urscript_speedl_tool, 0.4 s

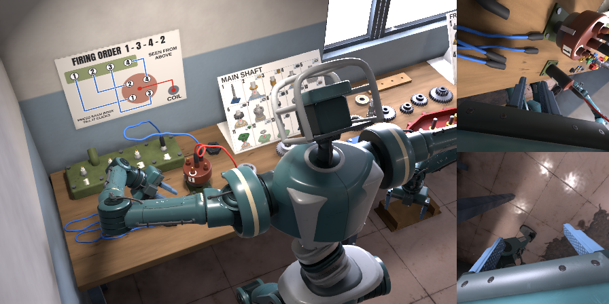R 568 1515 1215, 0 100 0, 92 0 -39, 110. L -237 1345 1160, 68 73 11, 62 -64 44, 26. Base. Camera 2211, -2 70 71, 100 3 0

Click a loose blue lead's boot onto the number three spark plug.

speedl(in_tool([0.000, 0.000, 0.000, 0.00, 0.00, 0.00]), a=5) # right
rq_move(0) # right
speedl(in_tool([0.090, -0.049, -0.027, -0.03, 0.10, -1.04]), a=5) # left
rq_move(195) # left
set_base([0.000, 0.000, 0.000])
